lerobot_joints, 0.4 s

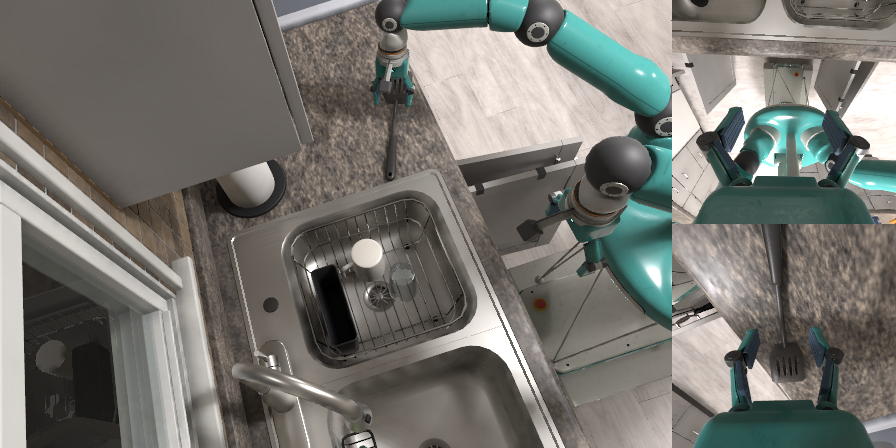R joints 28 43 46 -9 81 -92, 554 -493 78, 8 14 -99, 90 -44 1, 64. L joints -36 26 65 -16 101 34, 436 52 304, 0 0 -100, 0 -100 0, 96. Torso joints 542. Camera 788 309 1138, -1 -45 -89, -95 28 -13
{"right_j1.pos": 28.0, "right_j2.pos": 42.7, "right_j3.pos": 45.9, "right_j4.pos": -8.5, "right_j5.pos": 81.5, "right_j6.pos": -92.2, "right_grip.pos": 67, "left_j1.pos": -35.7, "left_j2.pos": 25.7, "left_j3.pos": 65.4, "left_j4.pos": -16.4, "left_j5.pos": 100.5, "left_j6.pos": 34.4, "left_grip.pos": 100, "t1.pos": 541.8}

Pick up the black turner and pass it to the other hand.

{"right_j1.pos": 28.3, "right_j2.pos": 42.7, "right_j3.pos": 51.7, "right_j4.pos": -8.7, "right_j5.pos": 75.7, "right_j6.pos": -91.5, "right_grip.pos": 67, "left_j1.pos": -35.7, "left_j2.pos": 25.8, "left_j3.pos": 65.3, "left_j4.pos": -16.4, "left_j5.pos": 100.6, "left_j6.pos": 34.4, "left_grip.pos": 100, "t1.pos": 541.7}
